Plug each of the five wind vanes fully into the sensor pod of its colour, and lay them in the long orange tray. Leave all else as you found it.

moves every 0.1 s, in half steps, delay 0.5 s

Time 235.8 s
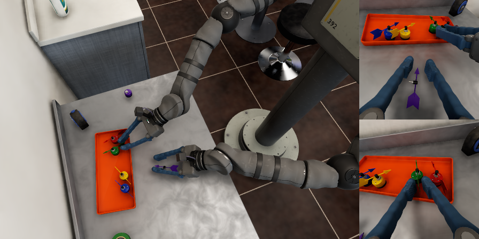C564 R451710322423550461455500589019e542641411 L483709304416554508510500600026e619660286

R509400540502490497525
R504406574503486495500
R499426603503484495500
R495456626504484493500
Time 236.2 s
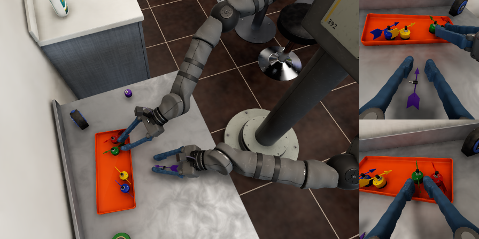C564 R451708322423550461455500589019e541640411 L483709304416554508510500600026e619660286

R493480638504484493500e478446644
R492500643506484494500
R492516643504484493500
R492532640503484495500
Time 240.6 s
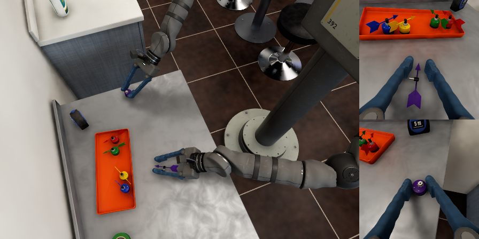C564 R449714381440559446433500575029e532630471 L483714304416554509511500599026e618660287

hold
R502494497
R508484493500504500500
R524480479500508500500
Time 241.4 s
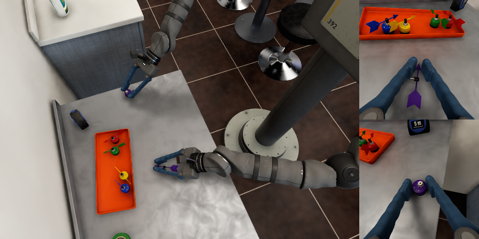C564 R449714381440559446433500575029e532630471 L483714304416554509511500599010e618660287

R593500422500526500500
R582502432502524501500 L500494500501500498500
R569508443500520500500 L500478500
R552512458499516502500 L501464507510496499500
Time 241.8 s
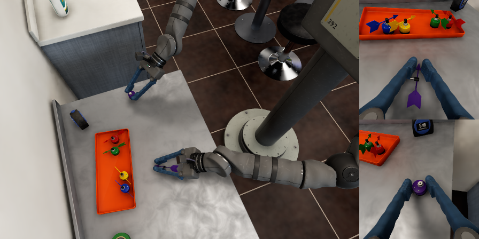C564 R455711376436559450439500579029e532630471 L483714304416554509511500599010e618660287

R533520475 L502454517523490499500
R517518487500504500516 L504460530535484499500
R506512494500502500500 L502466540542482499500
L503472548545482498500
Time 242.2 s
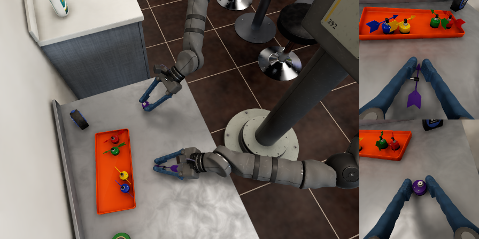C564 R471711364430559460451500587029e532636463 L483714304416554509511500599010e618660287

R500502500 L503478552545482498500
L504482553547480499500
L505484556547480499500
L505486556547480499500
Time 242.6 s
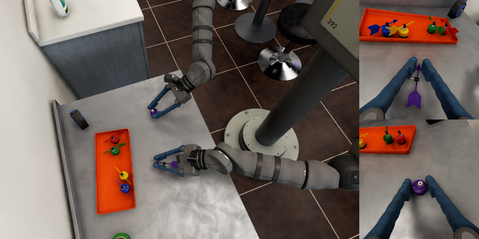C564 R477713358427559465457500590029e533641457 L483708307416554511506490599010e619659285

L505486556545480498500
R502488501 L503486555545480498500
R504464500 L503486555544480500500
R515434502496500495500 L505488556544480500500
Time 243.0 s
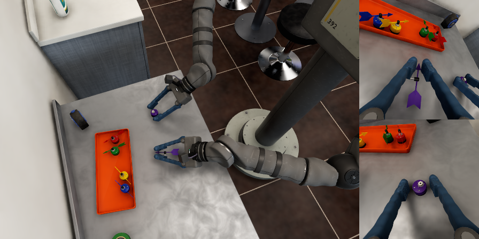C564 R478714358427559465457500591045e533641456 L484704315415551515495465594010e620663288

R533412503490502485500 L506488554546480501500e512550553
R557406505485504478477 L503486555547480499500e511548557
R583412504482504471500 L503488555547480499500e511546562
R600428502481504469500 L504488553545480498500e512544564
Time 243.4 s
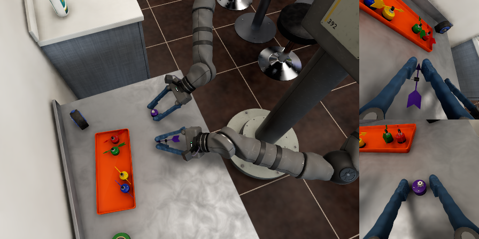C564 R478714358427559465457500590045e533641456 L485702324414548518485442580010e622670292

R603440501480504470500 L505488556544480500500e512544569
R594454501483504474500 L503488555544482500500e511542573
R579464499487504479500 L503488555544482500500
R557476500491502483500 L503490543538484498500
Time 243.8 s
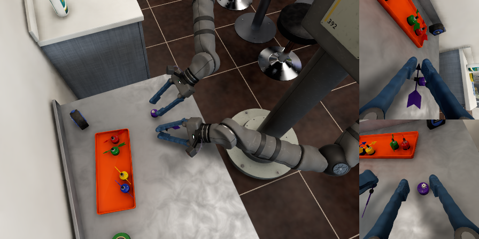C564 R482701358430561463458507591045e532635461 L485700333412543520477424560010e624677300

R532486500 L503494527
hold
hold
hold
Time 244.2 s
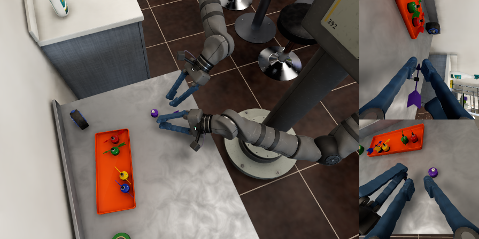C564 R498691359439567458463523590022e532630468 L486698342410538521471411536010e625685311

hold
R494512494498502499500
R485522489496504500500
R479530484494504499500
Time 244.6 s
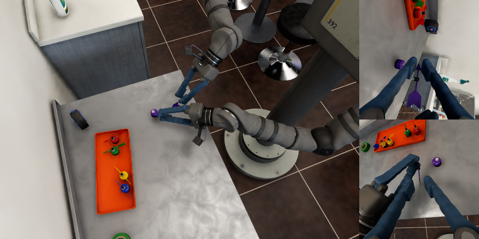C564 R505687359444570456466529589022e532629470 L486696348409535521468407519010e627688319

R478530483
R481526485496502500500
R484520488
R491512492
R495506497
